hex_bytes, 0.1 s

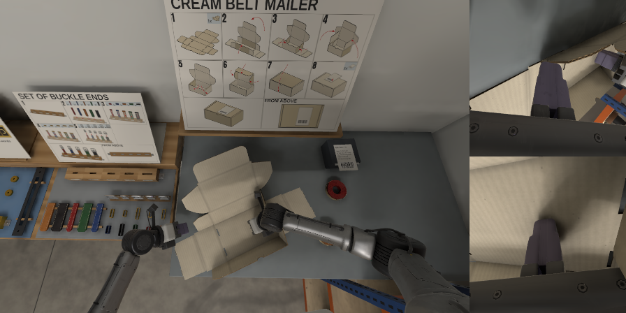R 88 872 48, -22 97 -8, 89 23 38, 0. L -188 827 33, 63 73 25, 71 -68 20, 0. Base. Head -8 69. Camera 887, 0 93 36, 100 0 0

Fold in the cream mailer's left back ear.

800800800800800800FFF8EE7DD87D78E8067D5FFF800800800800800
